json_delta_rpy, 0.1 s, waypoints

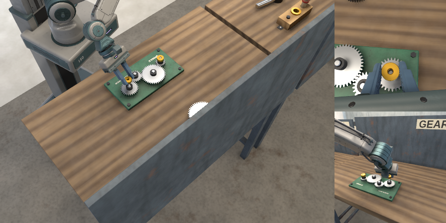R 470 -103 95, 60 -5 -80, -10 -99 -2, 29. Camera 1015 -685 1132, -27 44 -85, 85 53 0

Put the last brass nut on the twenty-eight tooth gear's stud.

{"arm": {"position": {"x": 0.7, "y": -0.6, "z": -2.1}, "rotation": {"roll": -0.1, "pitch": -0.1, "yaw": -0.2}, "grip": 0.17}}
